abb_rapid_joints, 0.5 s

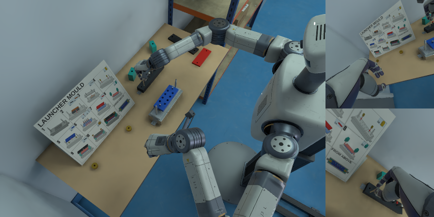R joints 83 17 -89 73 49 -73 71, 702 -57 117, 0 0 -100, 98 -17 0, 0, tips 15 36 125, 16 56 126, 6 44 66, -10 41 59, -21 40 54. L joints 74 81 -57 133 70 -84 55, 450 320 243, -1 0 -100, -100 -9 1, 23, tips 14 -28 125, 24 -65 125, 6 -66 126, -10 -40 66, -22 -39 60. Torso joints 666. Base. Camera 324 591 1045, 19 -48 -86, -93 -37 0
T_ROB_R: MoveAbsJ [83.3,17.1,-88.6,72.5,49.3,-73.4,71.4], vmax, fine, tool0;
T_ROB_R: g_MoveTo 0.0;
T_ROB_R: Set_thumb [14.8,35.6,124.8];
T_ROB_R: Set_index [15.9,55.8,126.4];
T_ROB_R: Set_middle [6.4,44.4,66.3];
T_ROB_R: Set_ring [-9.6,41.1,59.3];
T_ROB_R: Set_little [-21.2,40.3,53.9];
T_ROB_L: MoveAbsJ [73.8,80.8,-56.8,132.7,69.5,-83.6,55.2], vmax, fine, tool0;
T_ROB_L: g_MoveTo 22.7;
T_ROB_L: Set_thumb [14.5,-27.8,124.6];
T_ROB_L: Set_index [23.7,-65.0,125.0];
T_ROB_L: Set_middle [5.9,-65.9,125.7];
T_ROB_L: Set_ring [-10.0,-39.9,66.0];
T_ROB_L: Set_little [-21.5,-39.1,59.5];
Set_torso [665.7];
Set_base [0.0,0.0,0.0];

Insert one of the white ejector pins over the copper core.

T_ROB_R: MoveAbsJ [87.1,21.7,-87.3,96.7,50.9,-88.5,84.6], vmax, fine, tool0;
T_ROB_R: g_MoveTo 0.4;
T_ROB_R: Set_thumb [15.2,43.9,122.6];
T_ROB_R: Set_index [17.0,47.4,123.9];
T_ROB_R: Set_middle [6.4,44.4,66.1];
T_ROB_R: Set_ring [-9.7,41.3,59.1];
T_ROB_R: Set_little [-20.8,40.3,54.0];
T_ROB_L: MoveAbsJ [73.9,80.7,-56.7,132.6,69.6,-83.9,55.2], vmax, fine, tool0;
T_ROB_L: g_MoveTo 22.9;
T_ROB_L: Set_thumb [14.6,-27.3,123.8];
T_ROB_L: Set_index [23.8,-65.0,125.0];
T_ROB_L: Set_middle [5.9,-66.3,124.9];
T_ROB_L: Set_ring [-10.0,-39.9,65.8];
T_ROB_L: Set_little [-21.1,-39.2,58.9];
Set_torso [664.6];
Set_base [0.1,0.0,0.0];
